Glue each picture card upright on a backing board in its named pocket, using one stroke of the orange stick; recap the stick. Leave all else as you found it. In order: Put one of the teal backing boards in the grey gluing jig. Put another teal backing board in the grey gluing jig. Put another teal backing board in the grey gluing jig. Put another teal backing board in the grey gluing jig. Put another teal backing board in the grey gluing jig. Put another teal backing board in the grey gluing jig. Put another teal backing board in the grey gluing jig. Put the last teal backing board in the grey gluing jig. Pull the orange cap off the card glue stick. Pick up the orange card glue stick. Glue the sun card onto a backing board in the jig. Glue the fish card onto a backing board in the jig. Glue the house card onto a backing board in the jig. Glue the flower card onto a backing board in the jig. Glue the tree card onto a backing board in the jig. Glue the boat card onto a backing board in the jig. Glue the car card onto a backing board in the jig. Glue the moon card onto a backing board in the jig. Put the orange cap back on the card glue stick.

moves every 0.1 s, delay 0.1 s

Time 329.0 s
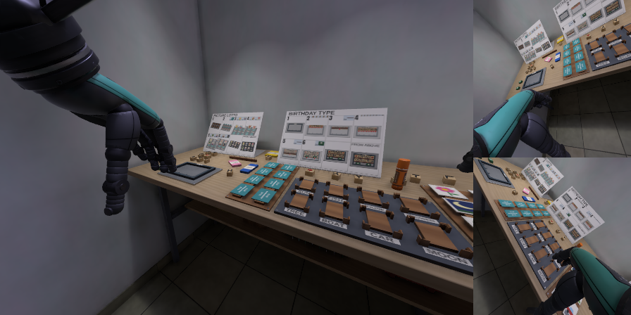C517 R582520291500600499510501600096t515488623i521606624m504606625r487607622l472604602e618503197 L470520306500600501490501400096t515512623i521394624m504394625r487393622l472396602e393510261 E506491

hold
R500497499 L500497499
R500492498e500494498 L500492498e502499504
R500485497501500500500e501486497 L500485497501500500500e503496505
R499479497e500476494 L500479497e503489503
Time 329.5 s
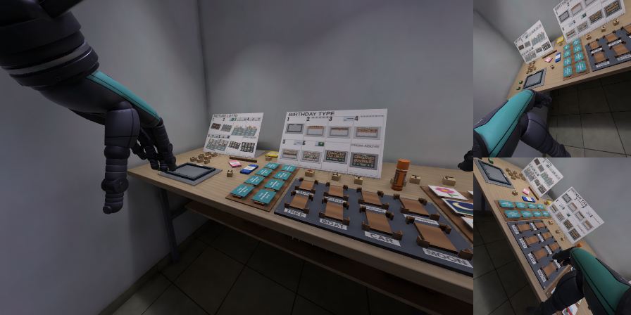C517 R582520291500600499510501600096t515488623i521606624m504606625r487607622l472604602e618504198 L470519306500600501490501400096t515512623i521394624m504394625r487393622l472396602e394511262 E506491

R499475497501500500500e499470494 L500475497501500500500e503484501
R500472498e497466494 L499472498e504481500
R500471500e497465494 L499472500e504480499
R500473500e497465494 L500474500e504479498
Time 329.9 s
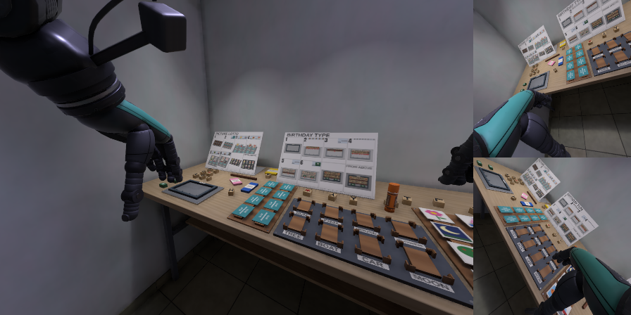C513 R582523297500600500510500599096t515488623i521606624m504606625r487607622l472604602e618507202 L470522312500600502490502400096t515512623i521394624m504394625r487393622l472396602e396519271 E506491

R500476500e497467494 L500476500e503478496
R500479500e498470494 L500478500e501479495
R500479500e498471495 L500479500e501481495
R500479500e498471495 L500480500e501481495
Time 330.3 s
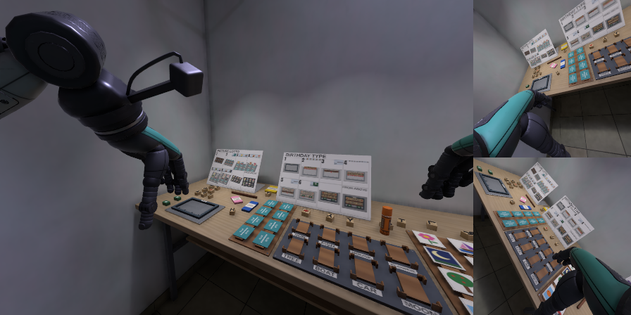C509 R583527304500600500510500599096t515488623i521606624m504606625r487607622l472604602e617506207 L471526320500600502490502401096t515512623i521394624m504394625r487393622l472396602e398524277 E506491

R500478500e498470495 L500478500e502480495
R500478500e497470495 L500478500e502480495
R500478500e497471496 L500478500e502481496
R500480501e498473497 L500481500e502482496
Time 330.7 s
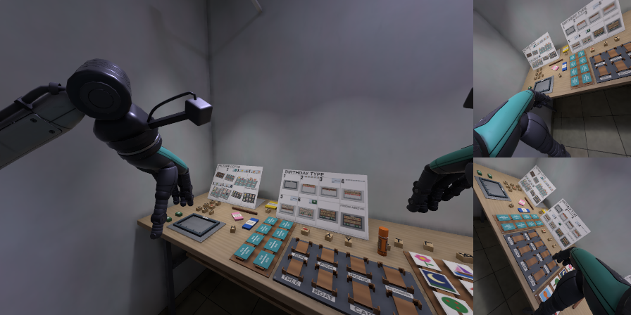C505 R584530311500600500511500599096t515488623i521606624m504606625r487607622l472604602e617507212 L472530326500600502490502401096t515512623i521394624m504394625r487393622l472396602e400528282 E506491

R500480501e498473497 L500480501e502482496
R500480500e498473497 L501480501e502482496
R500479500e498472497 L500479500e503482496
R500478501e498471497 L500479500e503481496
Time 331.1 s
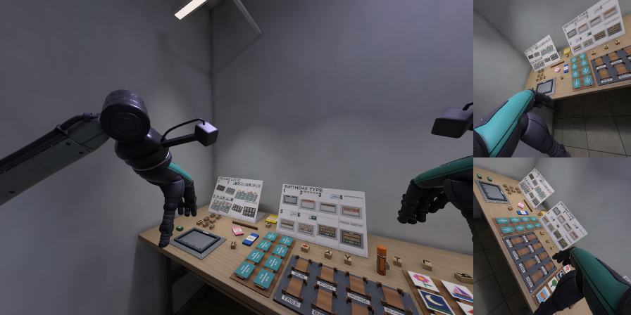C502 R585534317500600500511500599096t515488623i521606624m504606625r487607622l472604602e616507216 L473533333500600502490502401096t515512623i521394624m504394625r487393622l472396602e402532286 E506491

R500477501e497470498 L500478501e503481496
R500478501e497472499 L500478501e504482497
R500480501e498474499 L500479501e505484498
R501483501e499475499 L500482501499500500500e504486498
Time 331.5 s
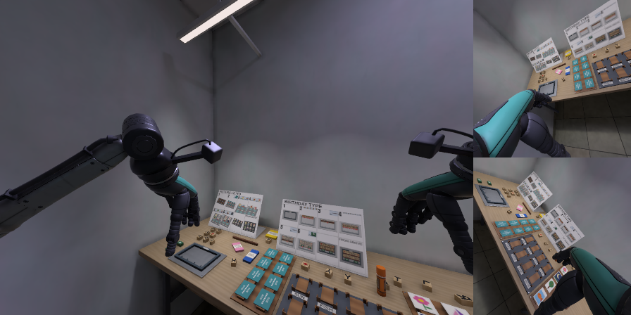C500 R586537323500600500511500599096t515488623i521606624m504606625r487607622l472604602e616507222 L474536339500600502490502401096t515512623i521394624m504394625r487393622l472396602e404537291 E506491

R500486501499500500500e499477500 L500487501e503488498
R500491501e500485501 L500492501e504495500
R500497501 L501498501e505503503
R500500501
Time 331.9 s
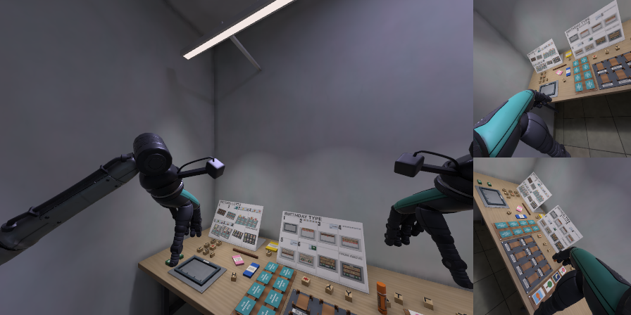C498 R586541328500600499511501599096t515488623i521606624m504606625r487607622l472604602e616507226 L474540343500600501489501401096t515512623i521394624m504394625r487393622l472396602e406541295 E506491

hold
hold
L499498499
hold
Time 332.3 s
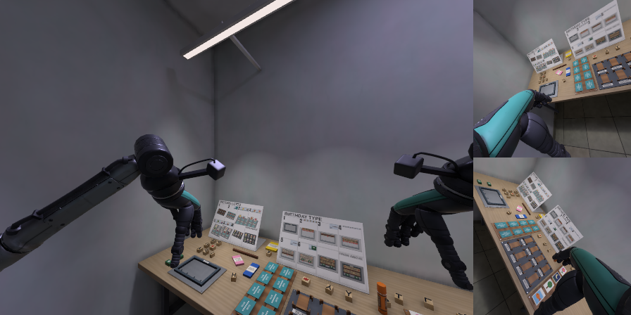C498 R586541328500600499511501599096t515488623i521606624m504606625r487607622l472604602e616507226 L474540343500600501489501401096t515512623i521394624m504394625r487393622l472396602e406542295 E506491

B501500499
B504500497
B508500494
B512500492
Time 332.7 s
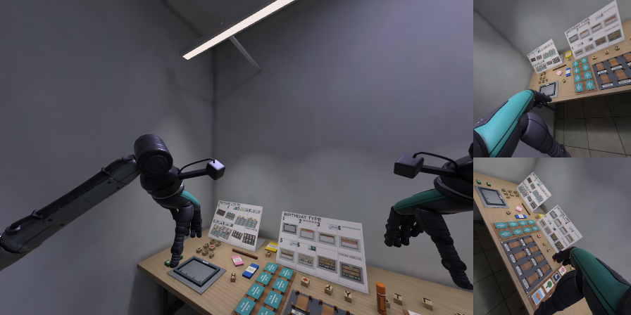C498 R586541328500600499511501599096t515488623i521606624m504606625r487607622l472604602e616507226 L474540344500600501489501401096t515512623i521394624m504394625r487393622l472396602e406542295 E506491

B517499489
B521499486
B525499482
B528499480
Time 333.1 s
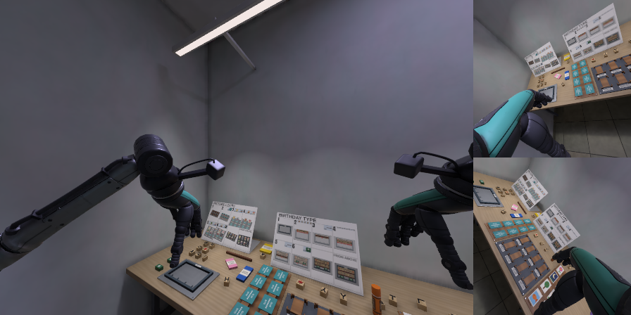C498 R586541328500600499511501599096t515488623i521606624m504606625r487607622l472604602e616507225 L474540344500600501489501401096t515512623i521394624m504394625r487393622l472396602e406542293 E506491

B532499478
B535498476
B538498473
B540498471
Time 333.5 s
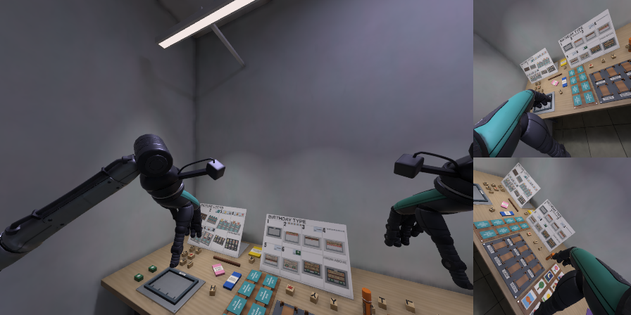C498 R586541328500600499511501599096t515488623i521606624m504606625r487607622l472604602e616507225 L474540344500600501489501401096t515512623i521394624m504394625r487393622l472396602e406542292 E506491

B542498470
B544498469
B545498469
B546498468
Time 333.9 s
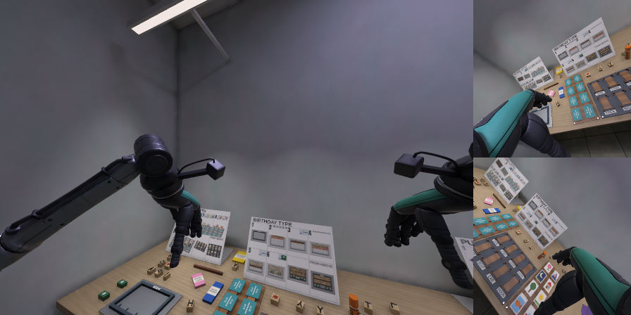C498 R586541328500600499511501599096t515488623i521606624m504606625r487607622l472604602e615507225 L474540344500600501489501401096t515512623i521394624m504394625r487393622l472396602e405542292 E506491

B546497468
B547497467
B546498467
B546498468
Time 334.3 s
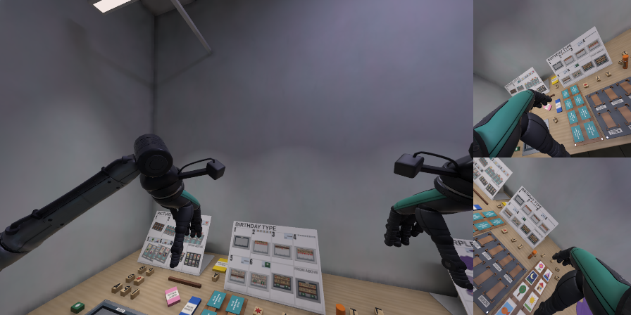C498 R586541328500600499511501599096t515488623i521606624m504606625r487607622l472604602e615507225 L474540344500600501489501401096t515512623i521394624m504394625r487393622l472396602e405542291 E506491

B544498469
B543498470
B541498471
B539498473
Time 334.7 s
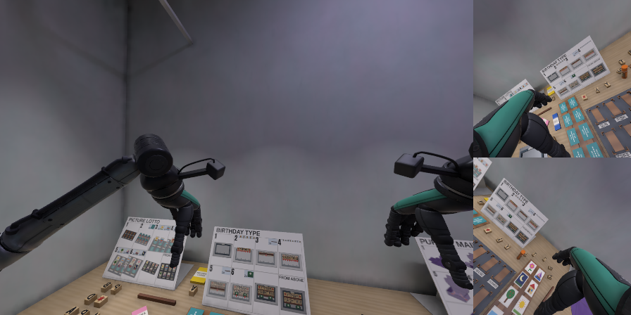C498 R586541328500600499511501599096t515488623i521606624m504606625r487607622l472604602e615507225 L474540343500600501489501401096t515512623i521394624m504394625r487393622l472396602e405542292 E506491

B536498475
B532499477
B529499479
B526499482
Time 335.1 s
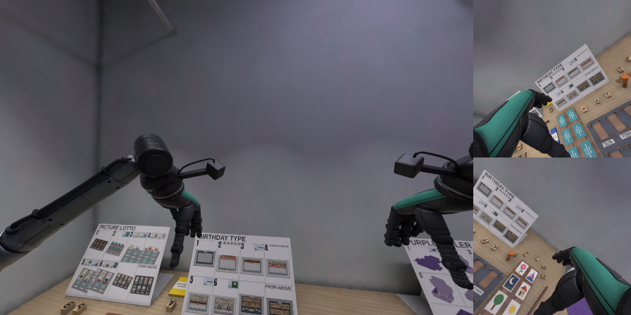C498 R586541328500600499511501599096t515488623i521606624m504606625r487607622l472604602e615507225 L474540343500600501489501401096t515512623i521394624m504394625r487393622l472396602e405542292 E506491

B523499484
B518499487
B514499490
B510500494
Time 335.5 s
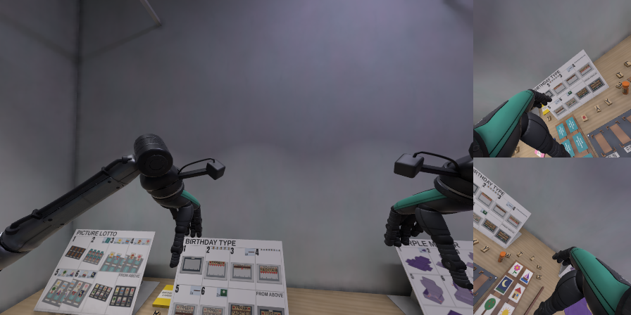C498 R586541328500600499511501599096t515488623i521606624m504606625r487607622l472604602e615507225 L474540343500600501489501401096t515512623i521394624m504394625r487393622l472396602e406542293 E506491

B506500496
hold
hold
hold
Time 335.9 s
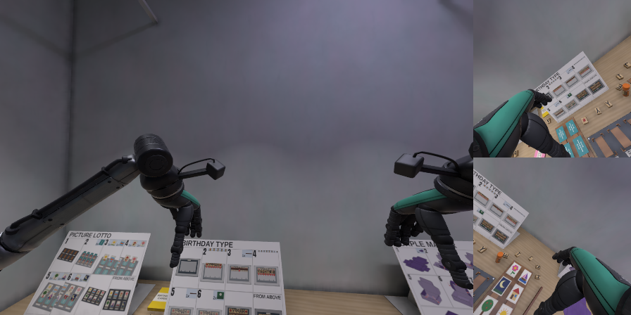C498 R586541328500600499511501599096t515488623i521606624m504606625r487607622l472604602e616507225 L474540343500600501489501401096t515512623i521394624m504394625r487393622l472396602e406542295 E506491

hold
hold
E500502
E498517
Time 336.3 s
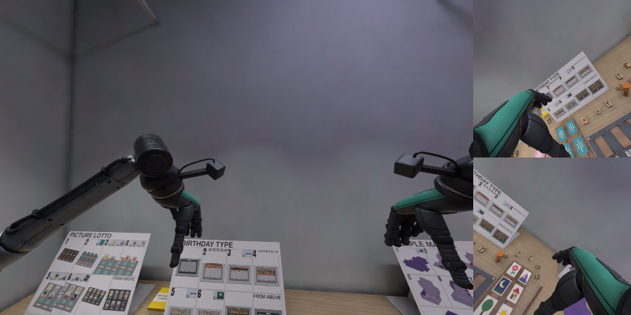C498 R586541328500600499511501599096t515488623i521606624m504606625r487607622l472604602e616507226 L474540344500600501489501401096t515512623i521394624m504394625r487393622l472396602e406542295 E506491

E495545
E492580
E488613
E486637
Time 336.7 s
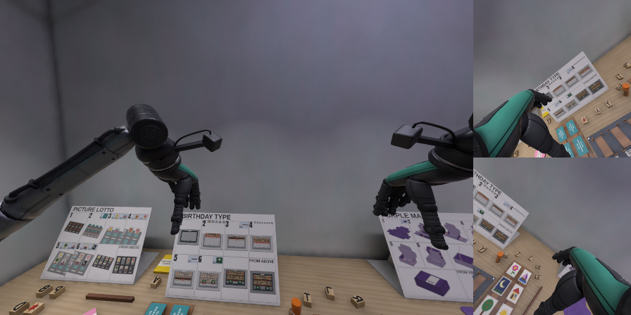C508 R584537329500600499509501600096t515488623i521606624m504606625r487607622l472604602e616503228 L472537343500600501491501400096t515512623i521394624m504394625r487393622l472396602e405538293 E505501

E485647
E486642
E488622
E491589
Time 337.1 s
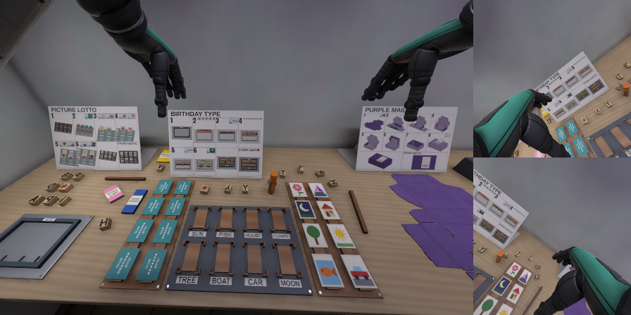C541 R578526337500600499503501600096t515488623i521606624m504606625r487607622l472604602e616492237 L466526343500600501497501400096t515512623i521394624m504394625r487393622l472396602e402528290 E501535

hold
hold
hold
hold
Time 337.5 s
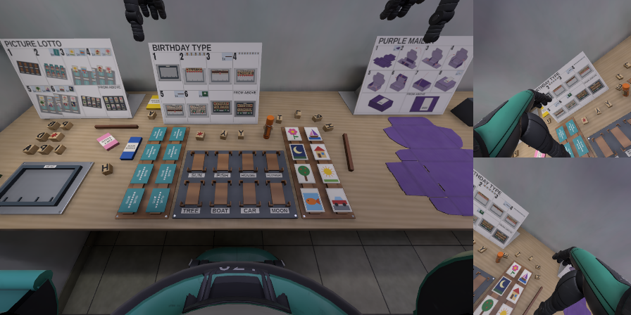C555 R576523341500600499500501600096t515488623i521606624m504606625r487607622l472604602e616489243 L463522345500600501500501400096t515512623i521394624m504394625r487393622l472396602e400524290 E500548

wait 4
Li501500500r500505501
Lm501500500r500528499l501515506
Li502500500m502500500r501560478l505546502
Li502500500r502560452l507564478
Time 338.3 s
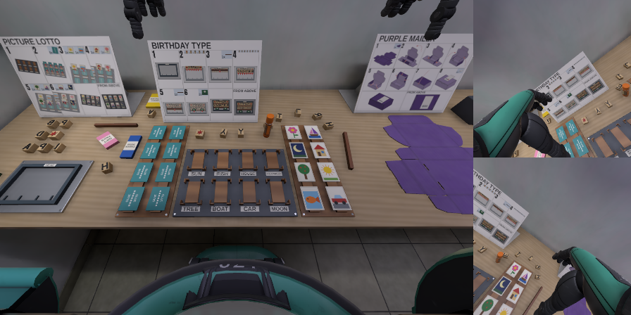C555 R576523341500600499500501600096t515488623i521606624m504606625r487607622l472604602e616489243 L463522345500600501500501400096t515512623i522394624m504394625r487411622l472404606e400524290 E500548

Lr504536447l506549454
Ll503521458
Ll500502477
Ll500498494
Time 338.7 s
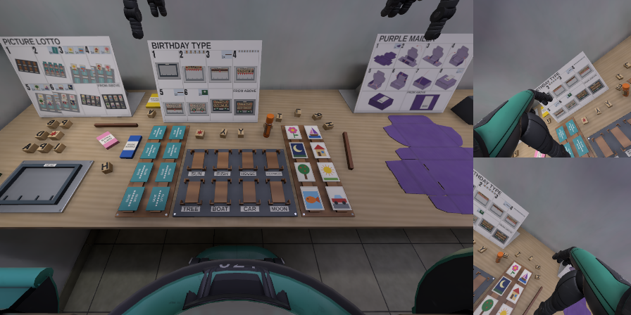C555 R576523341500600499500501600096t515488623i521606624m504606625r487607622l472604602e616489243 L463522345500600501500501400096t515512623i524395624m506394625r490460568l478462565e400524290 E500548

Lr500500499l500499497
Ri501500500r500495501 Ll501499498
Rm501500500r500472499l501485506
Ri502500500m502500500r501440477l505454502
Rr502440452l507436478
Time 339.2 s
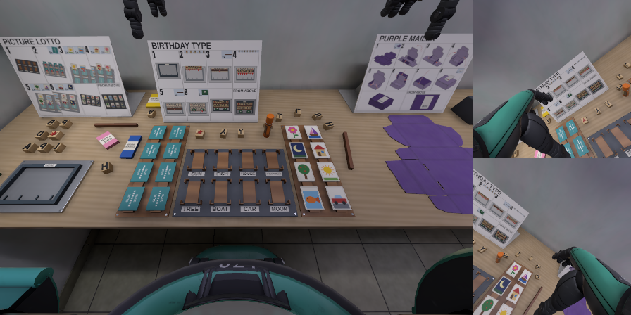C555 R576523341500600499500501600096t515488623i522605624m504606625r487598623l472602604e616489243 L463522345500600501500501400096t515512623i524395624m506394625r490460566l479461560e400524290 E500548

Rr504464447l506451454
Rr502491466l504479458
Rl501499476
Rr500501497l501501495
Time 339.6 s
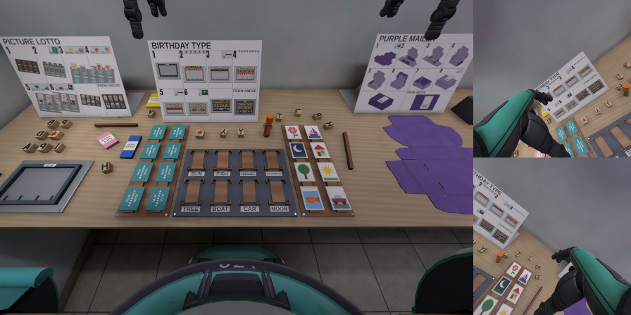C555 R576523341500600499500501600096t515488623i523606624m506606625r490540570l478537567e616489243 L463522345500600501500501400096t515512623i524395624m506394625r490460566l479461560e400524290 E500548

Rl501500498
R504501499499499500500r500500499l501500498
R510504496499497499500l500500498
R518508493497495498500
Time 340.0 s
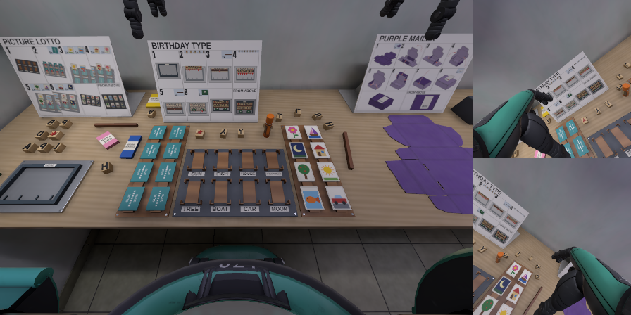C555 R576523341500600499500501600096t515488623i523606624m506606625r490540567l479538561e616489243 L463522345500600501500501400096t515512623i524395624m506394625r490460566l479461560e400524290 E500548

R525513490496492497500l500501499
R532518488495489497500
R535525485494486497500
R535531483492482498500
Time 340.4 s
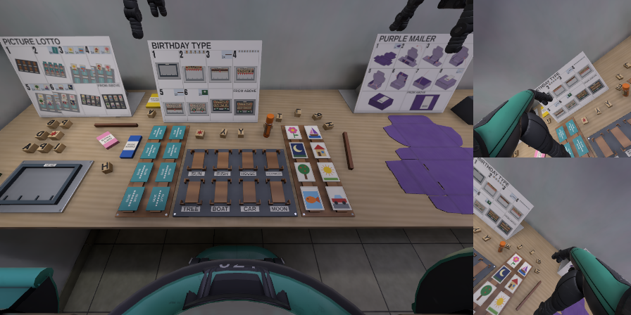C555 R585528338503600494490506599096t515488623i523606624m506606625r490540566l479539559e621497241 L463522345500600501500501400096t515512623i524395624m506394625r490460566l479461560e400524290 E500548

R531538481492478498500
R526544481492474499500
R520548481493471500500
R512550483494468502500
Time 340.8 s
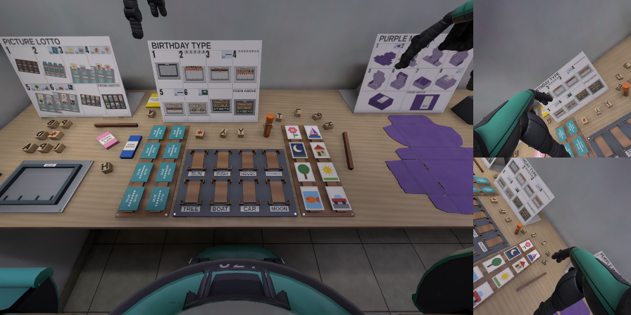C555 R598542330508599486462516591096t515488623i523606624m506606625r490540566l479539559e629516239 L463522345500600501500501400096t515512623i524395624m506394625r490460566l479461560e400524290 E500548

R503551485496465503500
R494550487498463504500e496557508
R487546489500463506500e491558512
R480541492502464507500e487553514
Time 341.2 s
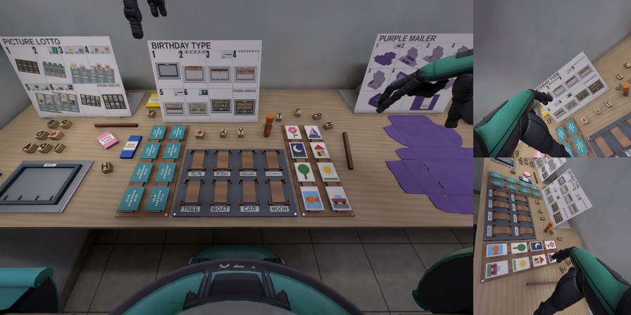C555 R600562324511598486424518563096t515488623i523606624m506606625r490540566l479539559e629540242 L463522345500600501500501400096t515512623i524395624m506394625r490460566l479461560e400524290 E500548

R478536494504467507500e485544513
R476529496505470507500e484538513
R478523497505474506500e485531512
R481517498504480505500e487523511
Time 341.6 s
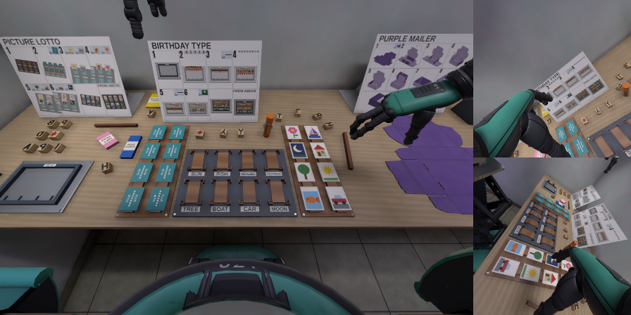C555 R592577322506600495403507522096t515488623i523606624m506606625r490540566l479539559e624559247 L463522346500600501500501400096t515512623i524395624m506394625r490460566l479461560e400524290 E500548

R486511499503486504500e490516508
R491506500502492503500
hold
hold
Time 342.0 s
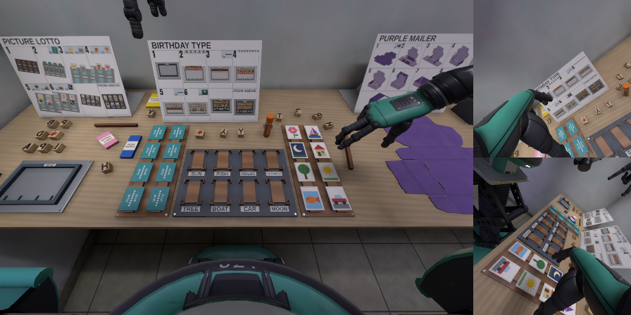C555 R585582321500600500400500501096t515488623i523606624m506606625r490540566l479539559e620566250 L463522345500600501500501400096t515512623i524395624m506394625r490460566l479461560e400524290 E500548

hold
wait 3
L500502499499502500500
L500506498498504500500
L501511497497506500500e500511501
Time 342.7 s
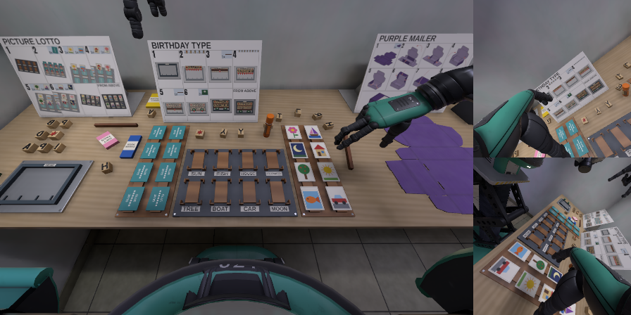C555 R585582321500600500400500500096t515488623i523606624m506606625r490540566l479539559e620566250 L463522345500600500499500400096t515512623i524395624m506394625r490460566l479461560e400524290 E500548

L501515495496509501500e498516500
L501519494495512501500e497519499
L500522492495514501500e497522498
L499525490494516500500e497527497
